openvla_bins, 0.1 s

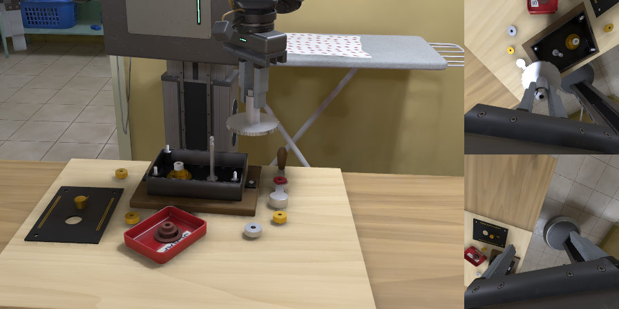R -419 -227 1007, 0 90 44, -48 -39 78, 110. L 37 -99 916, 0 89 45, -62 -36 70, 25. Base. Camera 1390, 1 -89 -45

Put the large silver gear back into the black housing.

128 128 128 128 128 128 255 114 130 125 128 128 128 0 128 128 128
